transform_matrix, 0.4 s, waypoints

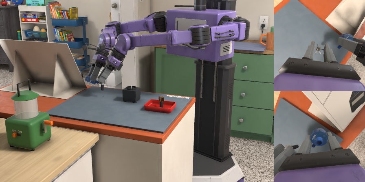R 588 -257 73, 52 -1 -85, -37 -90 -22, 54. L 617 -140 101, 47 -35 -81, -60 -80 0, 33. Base. Camera 1650 1157 568, -66 -68 -31, -71 70 -2
right matrix: 0.766 -0.373 0.523 0.588 -0.432 -0.902 -0.011 -0.257 0.476 -0.217 -0.852 0.073; gripper: 0.054
left matrix: 0.649 -0.599 0.470 0.617 -0.487 -0.801 -0.348 -0.140 0.585 -0.003 -0.811 0.101; gripper: 0.033
base: 0.000 0.000 0.000

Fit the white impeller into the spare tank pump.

right matrix: 0.766 -0.373 0.524 0.588 -0.431 -0.902 -0.011 -0.256 0.476 -0.217 -0.852 0.073; gripper: 0.044
left matrix: 0.732 -0.432 0.526 0.604 -0.350 -0.902 -0.254 -0.105 0.584 0.002 -0.812 0.160; gripper: 0.000
